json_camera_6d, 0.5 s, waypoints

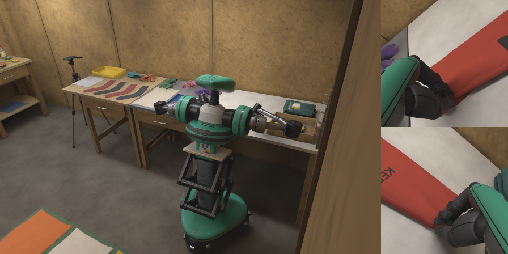R 504 -50 2177, 5 76 65, 41 -61 68, 0, tips 15 39 124, 22 49 125, 4 50 125, -12 47 122, -28 49 109. L 191 -122 2322, 18 79 59, -50 59 -64, 0, tips 15 -39 125, 20 -52 126, 5 -50 124, -12 -47 121, -28 -49 110. Base. Camera 1164, -5 -85 -53
{"right": {"position": [0.504, -0.050, 2.177], "rotation": [-0.913, -0.230, 0.337, 0.405, -0.611, 0.680], "gripper": 0.000, "thumb": [0.015, 0.039, 0.124], "index": [0.022, 0.049, 0.125], "middle": [0.004, 0.050, 0.125], "ring": [-0.012, 0.047, 0.122], "little": [-0.028, 0.049, 0.109]}, "left": {"position": [0.191, -0.122, 2.322], "rotation": [0.848, 0.178, -0.499, -0.497, 0.590, -0.636], "gripper": 0.000, "thumb": [0.015, -0.039, 0.125], "index": [0.020, -0.052, 0.126], "middle": [0.005, -0.050, 0.124], "ring": [-0.012, -0.047, 0.121], "little": [-0.028, -0.049, 0.110]}, "base": [0.000, 0.000, 0.000]}

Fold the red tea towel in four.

{"right": {"position": [0.502, -0.087, 2.156], "rotation": [-0.913, -0.232, 0.335, 0.404, -0.627, 0.666], "gripper": 0.000, "thumb": [0.019, 0.070, 0.109], "index": [0.018, 0.030, 0.116], "middle": [0.005, 0.043, 0.121], "ring": [-0.012, 0.048, 0.122], "little": [-0.028, 0.048, 0.109]}, "left": {"position": [0.189, -0.158, 2.301], "rotation": [0.848, 0.178, -0.500, -0.495, 0.605, -0.624], "gripper": 0.000, "thumb": [0.019, -0.071, 0.108], "index": [0.020, -0.032, 0.117], "middle": [0.005, -0.044, 0.121], "ring": [-0.012, -0.047, 0.121], "little": [-0.028, -0.049, 0.109]}, "base": [0.000, 0.000, 0.000]}
